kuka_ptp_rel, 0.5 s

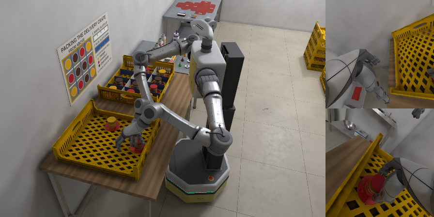R joints 87 2 -101 89 44 -40 67, 481 312 826, -1 1 -100, 44 90 0, 60, tips 12 12 134, 26 89 135, 7 89 136, -11 43 71. L joints -5 80 15 128 62 -77 44, 506 522 1030, 0 0 -100, -99 -17 0, 104, tips 9 10 133, 25 -112 135, 6 -113 135, -11 -113 131. Torso joints 704. Base. Camera 424 1473 2032, -6 -77 -63, -100 6 2

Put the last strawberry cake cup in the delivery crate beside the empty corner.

R: PTP_REL {A1 -0.09, A2 0.05, A3 -0.02, A4 0.06, A5 -0.13, A6 -0.02, A7 0.05}
R: GRIP(37.5)
R: SET_thumb({thumb_x -0.1, thumb_y 2.8, thumb_z 0.1})
R: SET_index({index_x -0.9, index_y -3.1, index_z 0.1})
R: SET_middle({middle_x 0.0, middle_y -7.3, middle_z 0.1})
